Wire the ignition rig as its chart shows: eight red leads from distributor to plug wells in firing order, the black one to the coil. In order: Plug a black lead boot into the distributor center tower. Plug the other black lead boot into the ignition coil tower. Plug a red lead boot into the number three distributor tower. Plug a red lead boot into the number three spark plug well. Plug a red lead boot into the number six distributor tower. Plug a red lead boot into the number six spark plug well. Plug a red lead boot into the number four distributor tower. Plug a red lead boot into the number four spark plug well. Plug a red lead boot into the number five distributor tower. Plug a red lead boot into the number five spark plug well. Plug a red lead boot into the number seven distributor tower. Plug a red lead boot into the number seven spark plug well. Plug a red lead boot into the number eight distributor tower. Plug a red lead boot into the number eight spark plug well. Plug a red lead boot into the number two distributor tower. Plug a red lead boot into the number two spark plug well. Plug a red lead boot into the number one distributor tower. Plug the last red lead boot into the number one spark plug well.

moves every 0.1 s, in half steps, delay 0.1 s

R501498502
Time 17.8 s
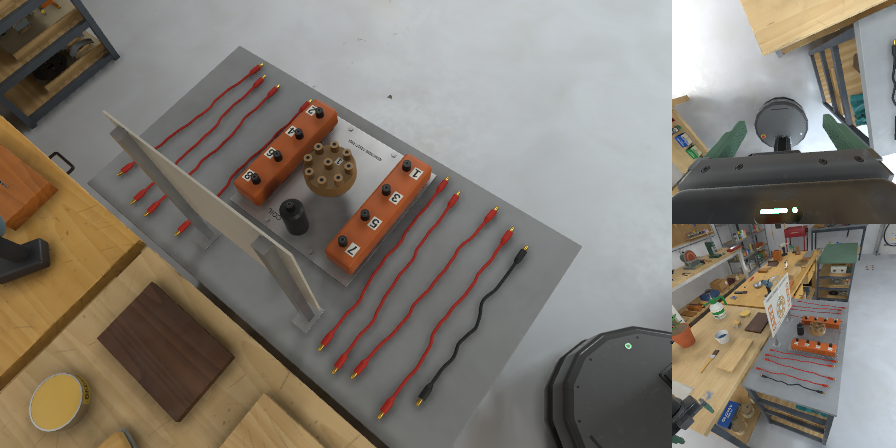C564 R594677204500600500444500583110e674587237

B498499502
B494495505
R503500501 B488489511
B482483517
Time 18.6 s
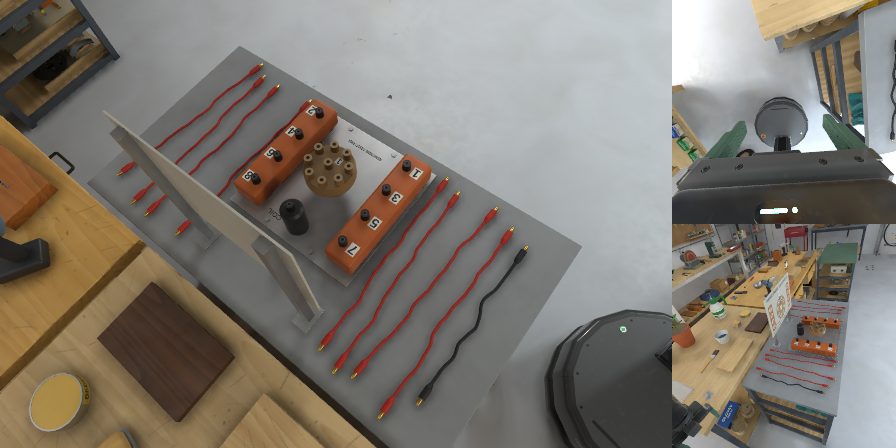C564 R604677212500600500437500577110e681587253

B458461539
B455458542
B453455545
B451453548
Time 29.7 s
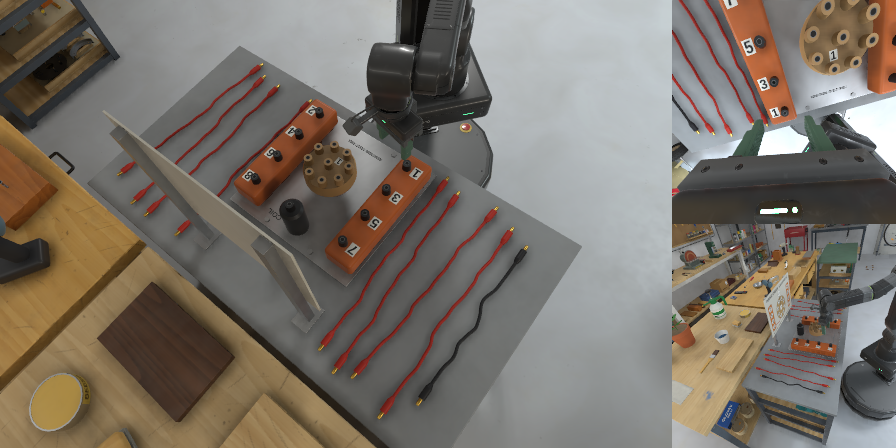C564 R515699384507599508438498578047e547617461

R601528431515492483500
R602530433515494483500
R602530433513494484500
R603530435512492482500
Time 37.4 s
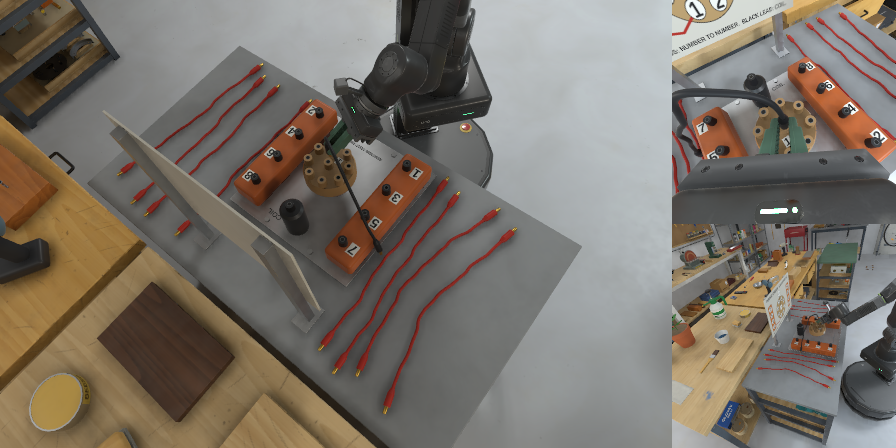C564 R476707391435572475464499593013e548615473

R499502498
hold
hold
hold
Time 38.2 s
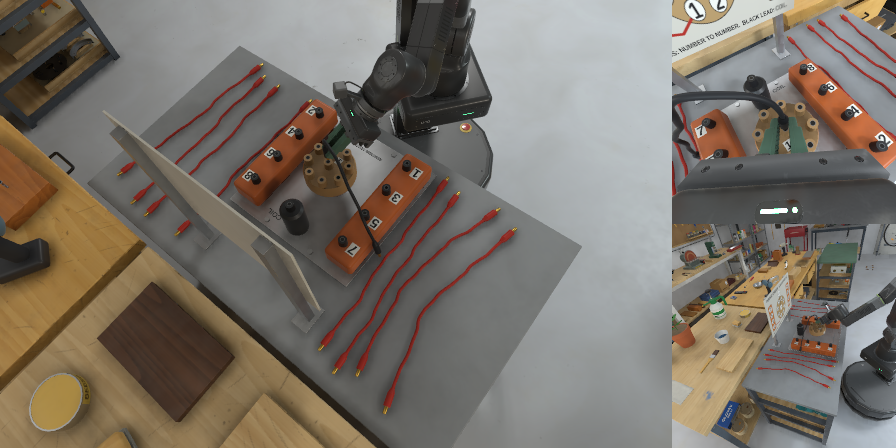C564 R475709391434571475464500593013e547615472

hold
hold
hold
hold
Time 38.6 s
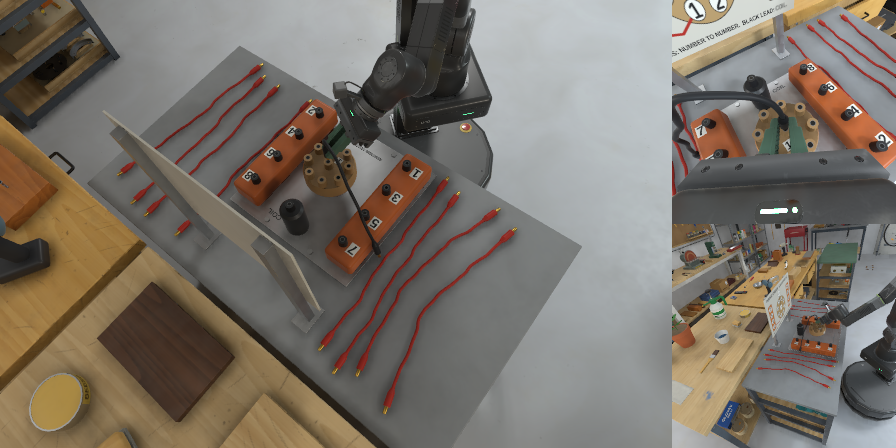C564 R475709391434571475464500593013e547615472

hold
R501500502
R499506503
R499512503
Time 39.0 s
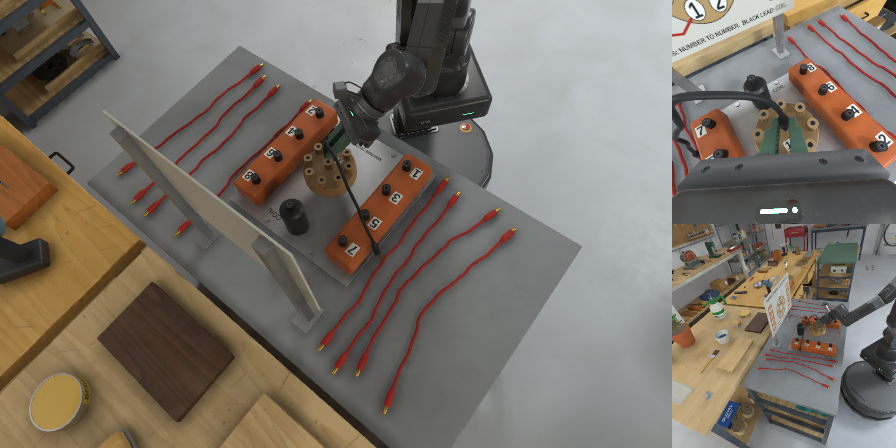C564 R475709391434571475464500593013e547615471

R501514502
R501512502
R501512502
R501512502
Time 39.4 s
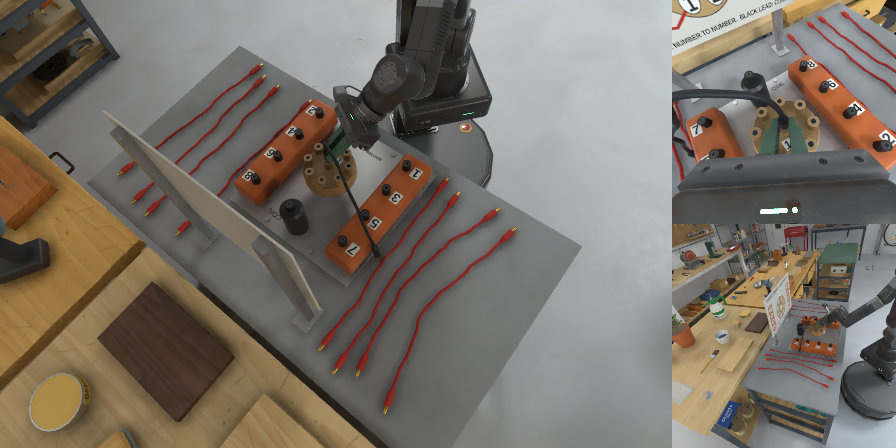C564 R475712391434571475464500593013e546615470

R501510502499502498500
hold
hold
hold
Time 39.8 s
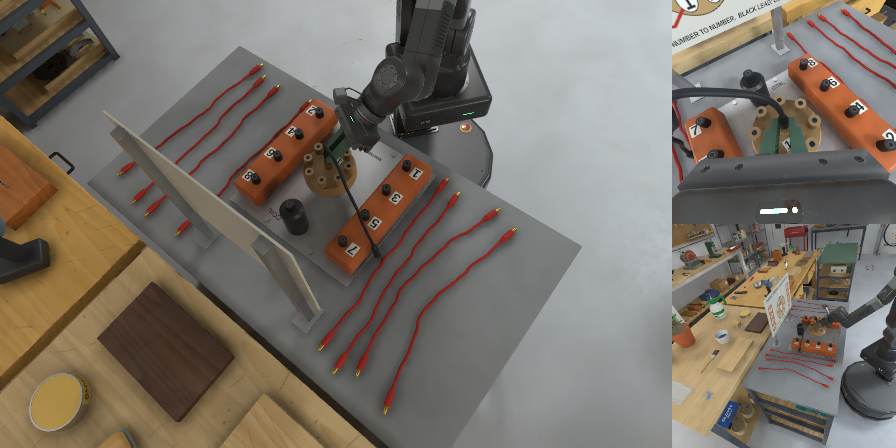C564 R475713391434571475465501594013e546615469

hold
R502506503
R502514503
R501518502
R501522502
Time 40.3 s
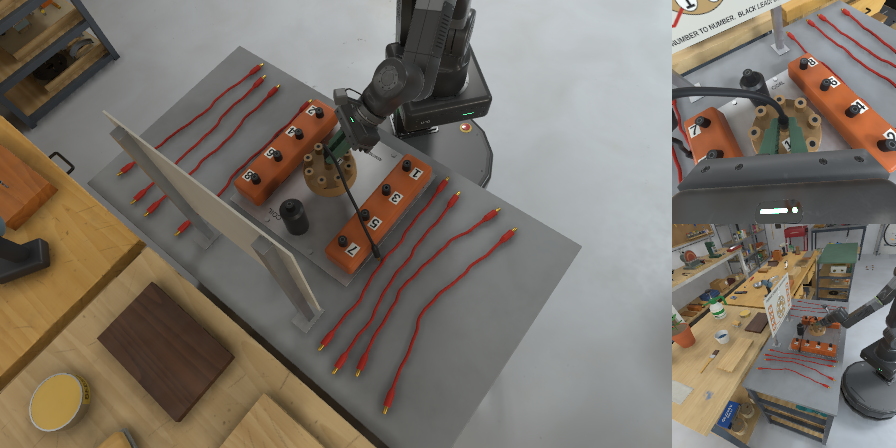C564 R475714391433570474465501594013e545616468

hold
hold
hold
hold
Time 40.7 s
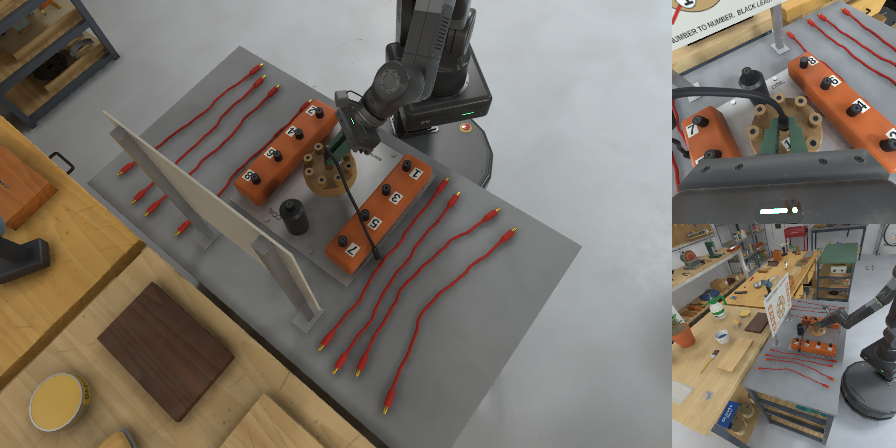C564 R475715391433570474465501594013e545616467

hold
R502504503
R502498503
R502496503
hold
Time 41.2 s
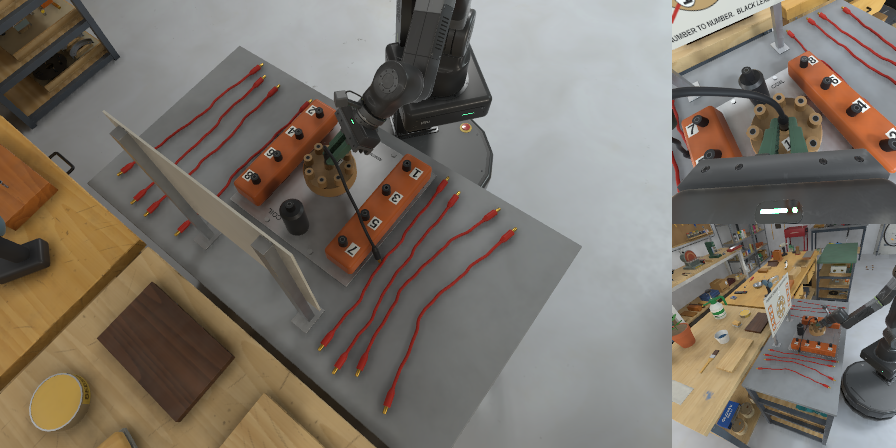C564 R475715391434571475465501594013e545616468

hold
hold
hold
R501498502
hold
hold
hold
R501498502500500500515
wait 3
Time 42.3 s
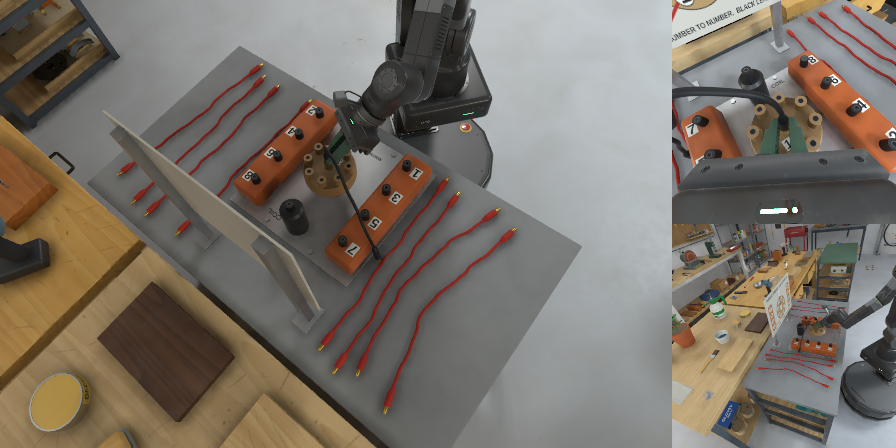C564 R475715391434571475465500594013e545616468

hold
hold
R504498502
R511492505
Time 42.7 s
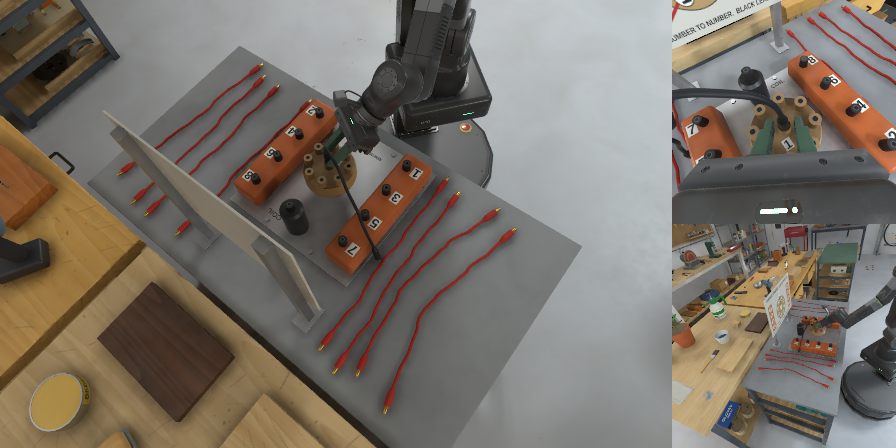C564 R475715391434571475465501594028e545616468

R523486509503498501500
R537478509506494501500
R548476503512488499508
R554480490523478499500
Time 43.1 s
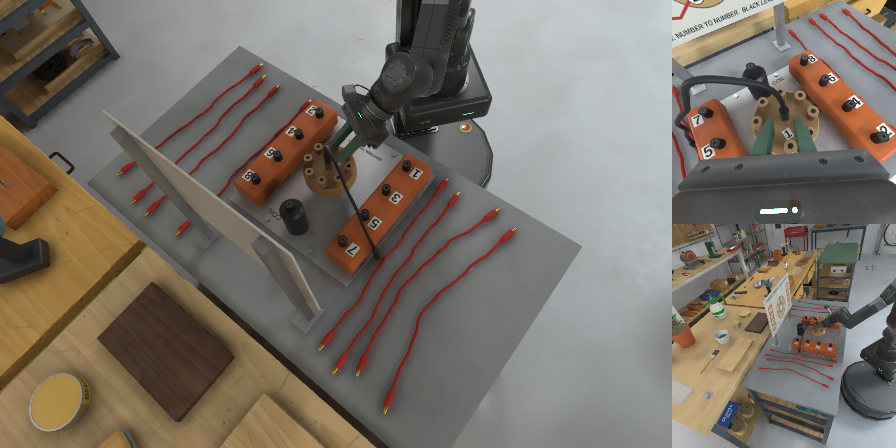C564 R482711392435572475460496592028e549614473

R555488475533470499500
R552498460540462499500
R547508449547456497500
R542516440548456499500
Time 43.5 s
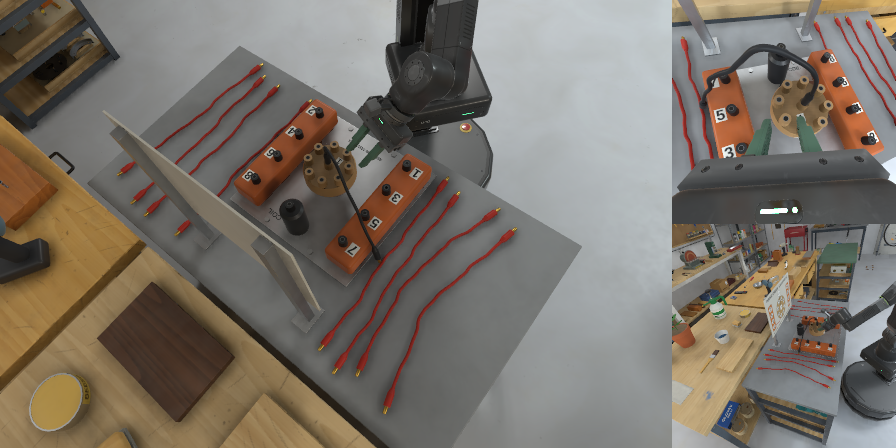C564 R492710386441578479441476577036e550615472

R538522435548456499500
R535524435547454497500
R534526436547454497500
R531528435547454497500
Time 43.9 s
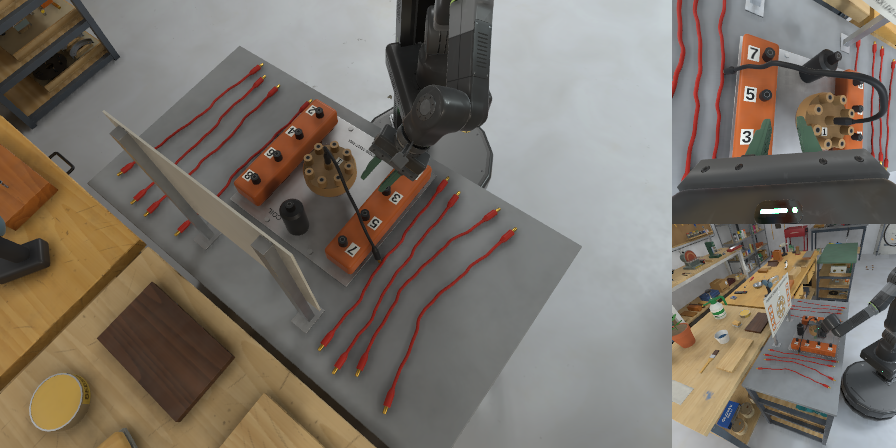C564 R500715372447584489420455540036e551618456

R528528435545454496500
R525528434545454496500
R522530437544454497500
R517534435544452497500
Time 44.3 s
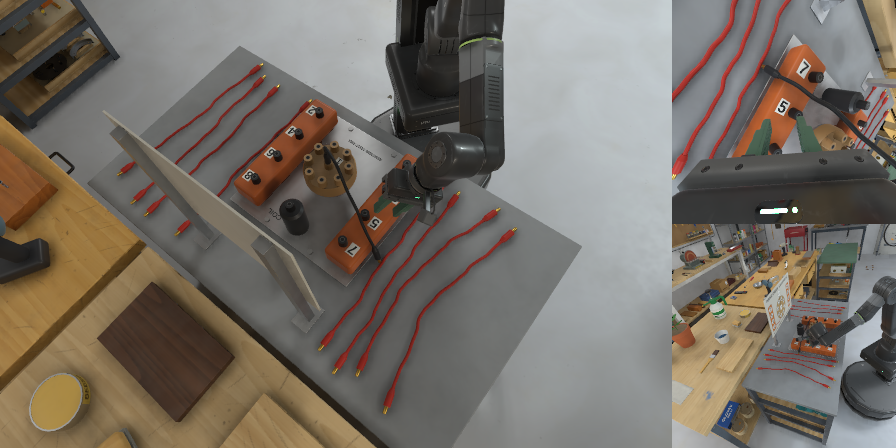C564 R507721357451587502413451494036e552626438

R512534436544452494500
R508536437544454494500
R502538438543454495500
R498540443540456495500
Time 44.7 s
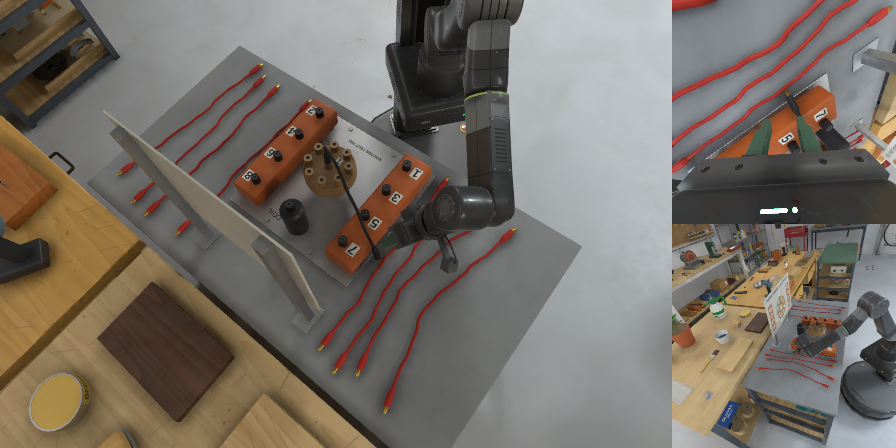C564 R509729343452586514421464450036e553639419

R495534453534462494500
R495524467524472496500
R496514481513482498500
hold
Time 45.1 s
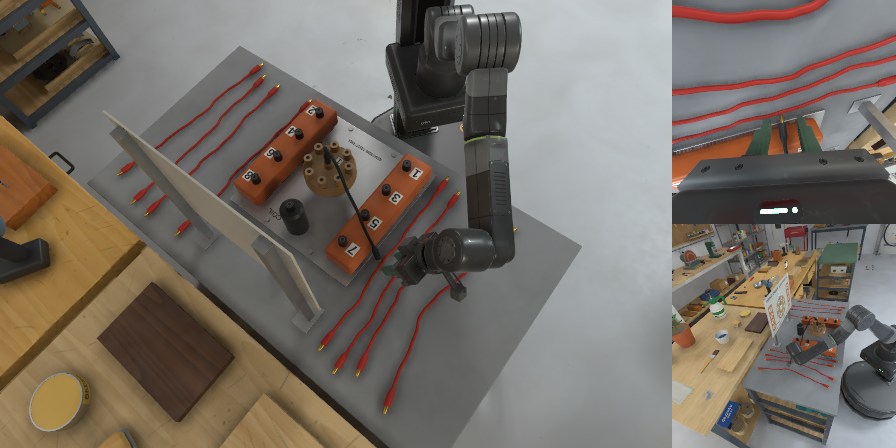C564 R508736333450584521436481425036e553653406

hold
R501498502500500500500
hold
hold
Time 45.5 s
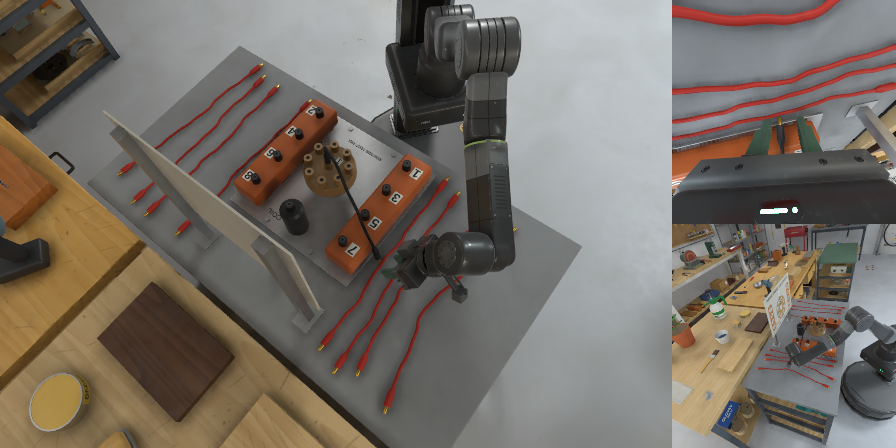C564 R508736333450584522438483424036e553655405

hold
hold
R503502515497486507500
R502506528493474512500
R484510537493476512500
